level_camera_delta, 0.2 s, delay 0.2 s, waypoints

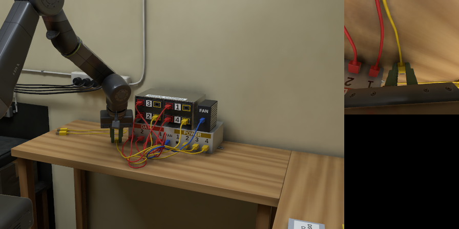R -191 478 1355, -8 91 41, -98 0 -19, 16. Camera 494, 1 27 96, 100 -2 0

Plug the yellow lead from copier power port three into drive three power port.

R497453484499502500484
